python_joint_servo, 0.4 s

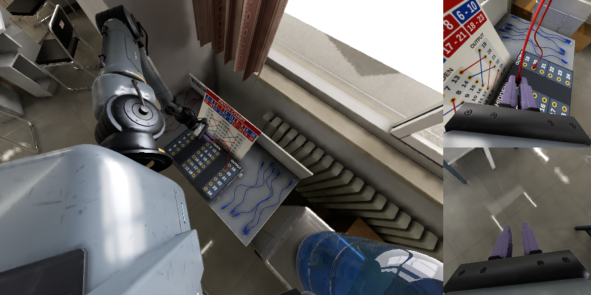R joints -2 3 -116 73 -35 -48 145, -278 33 820, -51 5 -86, -2 100 7, 24. L joints 43 94 -125 113 25 16 -136, 215 390 992, 52 -53 -67, -72 -70 0, 11. Torso joints 638. Base. Head 74 69. Camera 175 54 1745, 10 35 -93, 96 -27 0
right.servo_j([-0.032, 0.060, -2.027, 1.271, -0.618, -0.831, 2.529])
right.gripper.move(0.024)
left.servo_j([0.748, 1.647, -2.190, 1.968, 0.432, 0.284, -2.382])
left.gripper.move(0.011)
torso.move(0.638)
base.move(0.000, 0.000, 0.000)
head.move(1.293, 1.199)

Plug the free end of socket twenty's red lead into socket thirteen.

right.servo_j([-0.032, 0.060, -2.025, 1.273, -0.620, -0.833, 2.530])
left.servo_j([0.480, 1.279, -2.143, 1.602, 0.838, 0.337, -2.217])
left.gripper.move(0.000)
torso.move(0.637)
